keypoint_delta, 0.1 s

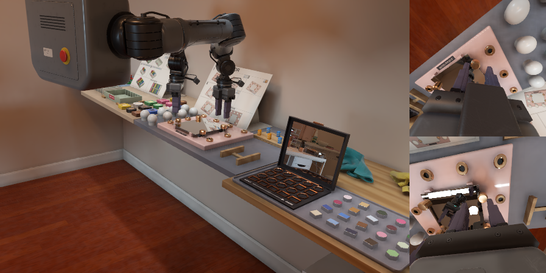R 98 436 1538, 0 100 0, 65 0 -76, 42. L -109 436 1594, 0 100 0, 10 0 100, 38. Base. Camera 543, 2 33 94, 100 -5 0

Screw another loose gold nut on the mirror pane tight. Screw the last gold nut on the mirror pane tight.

R499500501501500499501500499 L499500500501500501501500501 B500500487
